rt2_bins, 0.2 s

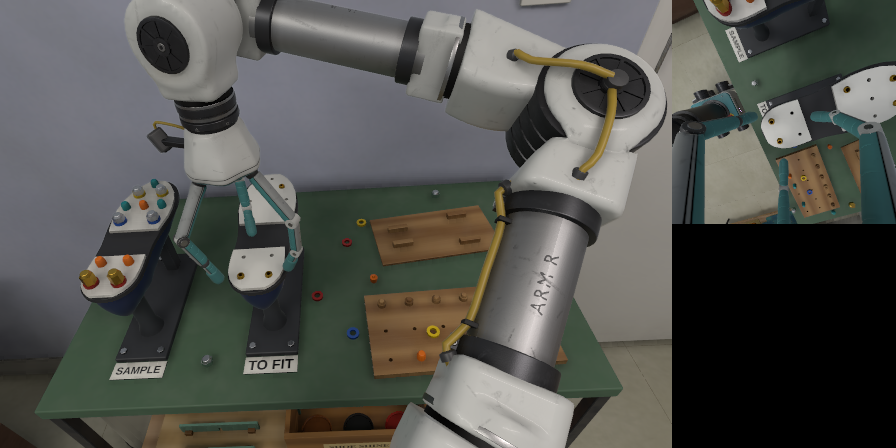R 477 -44 187, -1 -1 -100, 64 -77 0, 92, tips 0 -52 199, 46 26 199, -45 26 200. Base. Camera 87 -177 590, 74 3 -67, -2 -100 -6

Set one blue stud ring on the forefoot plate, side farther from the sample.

0 128 128 129 128 128 128 121 128 128 128 128 128 128 128 128 128 128 128 128
